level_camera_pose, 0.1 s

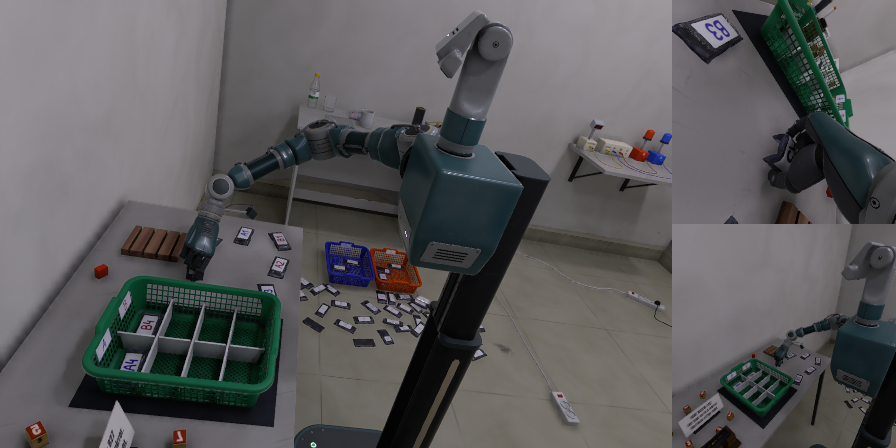R -214 768 982, -29 95 -5, 18 0 -98, 30, tips 16 17 124, 16 79 125, 7 44 67, -10 42 60, -22 41 54. Base. Camera 784, 10 49 87, 98 -21 0
R447692495471595495518500402030t500500500i500500500m500500500r500500500l500500500 B500500500

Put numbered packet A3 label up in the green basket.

R446692495471595495518500402010t499514498i501487498m500500498r500501499l500501499
